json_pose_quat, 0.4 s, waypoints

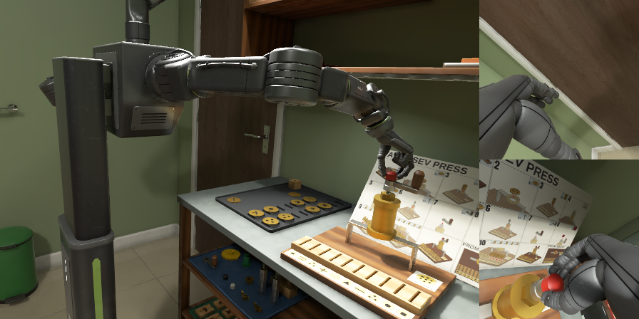R 509 -536 1096, -1 0 -100, 73 -69 -1, 22, tips 13 21 105, 20 54 106, 5 56 105, -8 35 47, -18 35 43. L 294 608 1241, 31 14 -94, -85 -40 -34, 81, tips 13 10 103, 18 -89 104, 3 -90 105, -11 -90 102, -24 -88 86. Base. Camera -287 -917 1304, 60 76 -24, 79 -60 6
{"right": {"position": [0.509, -0.536, 1.096], "rotation": [0.002, -0.918, -0.396, 0.002], "gripper": 0.022, "thumb": [0.013, 0.021, 0.105], "index": [0.020, 0.054, 0.106], "middle": [0.005, 0.056, 0.105], "ring": [-0.008, 0.035, 0.047], "little": [-0.018, 0.035, 0.043]}, "left": {"position": [0.294, 0.608, 1.241], "rotation": [0.145, -0.831, 0.530, -0.093], "gripper": 0.081, "thumb": [0.013, 0.010, 0.103], "index": [0.018, -0.089, 0.104], "middle": [0.003, -0.090, 0.105], "ring": [-0.011, -0.090, 0.102], "little": [-0.024, -0.088, 0.086]}, "base": [0.000, 0.000, 0.000]}

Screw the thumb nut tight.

{"right": {"position": [0.507, -0.536, 1.096], "rotation": [0.001, -0.662, -0.750, 0.001], "gripper": 0.033, "thumb": [0.013, 0.017, 0.105], "index": [0.020, 0.062, 0.105], "middle": [0.005, 0.062, 0.105], "ring": [-0.008, 0.034, 0.050], "little": [-0.018, 0.034, 0.046]}}
